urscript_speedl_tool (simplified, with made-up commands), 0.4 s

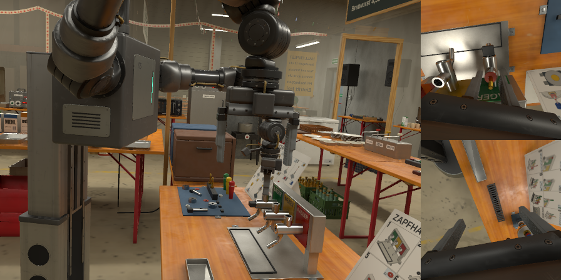R 86 117 623, 0 100 0, 100 0 8, 110. L 219 345 1216, 0 100 0, 20 0 98, 34. Base. Camera 1287, 1 15 99, 100 -7 0

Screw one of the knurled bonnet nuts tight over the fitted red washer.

right: speedl(in_tool([0.000, 0.000, 0.000, 0.00, 0.00, 0.00]), a=5)
right: rq_move(0)
left: speedl(in_tool([0.011, 0.005, -0.051, 0.00, 0.00, 0.00]), a=5)
left: rq_move(177)
set_base([0.000, 0.000, 0.000])
